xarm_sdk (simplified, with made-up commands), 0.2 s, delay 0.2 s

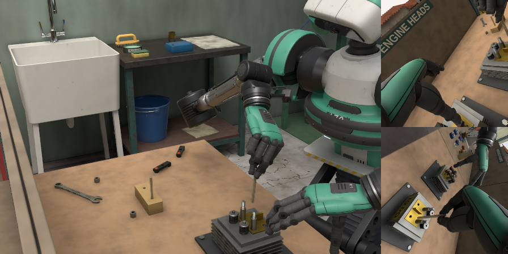R 407 -15 977, 38 -8 -92, 21 98 0, 0, tips 15 39 125, 16 55 126, 6 44 67, -10 41 60, -22 40 55. L 503 189 965, 24 -25 -94, -57 75 -35, 96, tips 15 12 123, 21 -106 124, 4 -106 125, -13 -107 122, -28 -104 102. Base. Camera 1060 577 1441, -58 -72 -38, -78 63 -2
right.set_servo_cartesian([407.1, -15.4, 977.5, 179.9, 22.8, 168.1])
right.set_gripper_position(0)
right.move_thumb(14.9, 38.8, 124.9)
right.move_index(16.0, 55.0, 126.5)
right.move_middle(6.1, 43.6, 67.4)
right.move_ring(-9.9, 41.4, 60.1)
right.move_little(-21.6, 40.4, 54.6)
left.set_servo_cartesian([503.2, 188.8, 965.4, -159.6, 2.0, -142.0])
left.set_gripper_position(850)
left.move_thumb(15.0, 12.0, 123.1)
left.move_index(21.1, -105.6, 124.2)
left.move_middle(4.0, -106.2, 125.3)
left.move_ring(-12.6, -106.9, 121.5)
left.move_little(-28.1, -104.4, 102.2)
base.move(0.0, 0.0, 0.0)

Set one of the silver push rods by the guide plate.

right.set_servo_cartesian([406.7, -16.3, 958.5, 179.8, 22.9, 168.1])
right.move_thumb(15.9, 46.1, 122.8)
right.move_index(17.1, 48.3, 124.1)
right.move_middle(6.0, 43.6, 67.9)
right.move_ring(-10.1, 41.2, 60.4)
right.move_little(-21.2, 40.4, 54.6)
left.set_servo_cartesian([503.1, 188.6, 965.5, -159.6, 2.0, -142.0])
base.move(0.1, 0.0, 0.0)
